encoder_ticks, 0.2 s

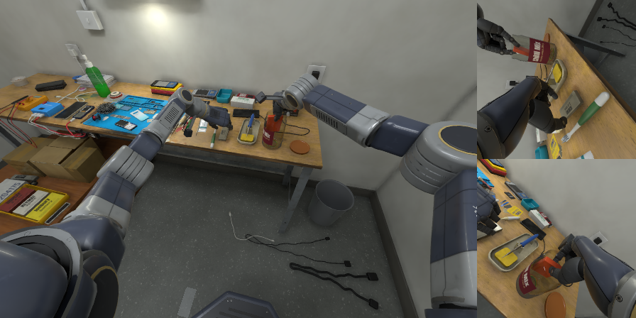R joints 5 96 -98 48 70 -45 39, 737 11 142, 21 5 -98, 94 26 22, 0, tips 16 37 124, 17 59 125, 7 45 63, -10 43 56, -22 42 51. L joints 25 73 -53 30 90 -63 -109, 745 231 45, 56 4 -83, -7 100 0, 28, tips 15 -17 124, 15 -77 125, 6 -43 75, -10 -40 67, -21 -39 60. Torso joints 444. Camera 113 19 546, 67 15 -73, 22 -98 0
2108,3136,931,2589,2847,1534,2492,0,16,37,124,17,59,125,7,45,63,-10,43,56,-22,42,51,2330,2880,1444,2386,3077,1332,812,28,15,-17,124,15,-77,125,6,-43,75,-10,-40,67,-21,-39,60,444

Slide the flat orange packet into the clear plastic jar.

2108,3136,931,2589,2847,1534,2492,0,16,36,124,17,60,125,7,45,63,-11,43,56,-21,41,51,2330,2880,1444,2386,3077,1332,813,28,15,-17,124,15,-77,125,6,-44,74,-10,-40,66,-21,-39,60,444
